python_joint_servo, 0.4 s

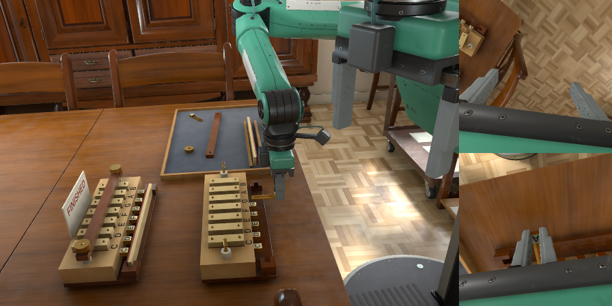R joints 95 20 -109 111 -92 73 -81, 474 -17 46, 0 0 -100, 15 99 0, 13. L joints 125 66 -93 104 112 -114 61, 484 400 388, 0 -1 -100, -33 94 0, 110. Torso joints 541. Base. Camera 685 733 576, -12 -87 -48, -98 17 -6
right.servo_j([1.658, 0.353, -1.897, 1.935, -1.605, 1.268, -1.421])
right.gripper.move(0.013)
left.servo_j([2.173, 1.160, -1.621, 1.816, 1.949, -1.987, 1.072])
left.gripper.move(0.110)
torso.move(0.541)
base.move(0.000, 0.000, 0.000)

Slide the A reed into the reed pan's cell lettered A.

right.servo_j([1.665, 0.353, -1.907, 1.856, -1.577, 1.256, -1.505])
right.gripper.move(0.000)
left.servo_j([2.174, 1.159, -1.621, 1.814, 1.949, -1.989, 1.072])
torso.move(0.540)
